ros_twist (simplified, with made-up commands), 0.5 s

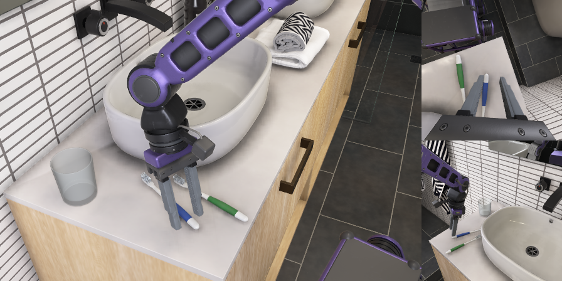R 501 185 38, -24 7 -97, 27 96 0, 36. Camera 177 585 602, 44 -65 -62, -83 -56 0

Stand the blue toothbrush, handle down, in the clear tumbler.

twist: {linear: {x: 0.103, y: -0.047, z: -0.001}, angular: {x: 0.00, y: 0.00, z: 0.00}}
gripper: {position: 0.036}
